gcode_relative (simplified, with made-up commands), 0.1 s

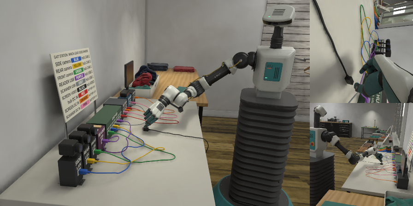R 506 -609 844, 15 -65 -74, 97 24 -1, 17, tips 15 25 124, 15 69 125, 6 44 74, -10 40 66, -22 39 60. Base. Camera 1624 -132 1325, -89 -35 -28, -37 93 2

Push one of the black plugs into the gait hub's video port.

G91 G1 X-2.7 Y0.9 Z0.7 A0.1 B0.0 C-5.0 S16.4
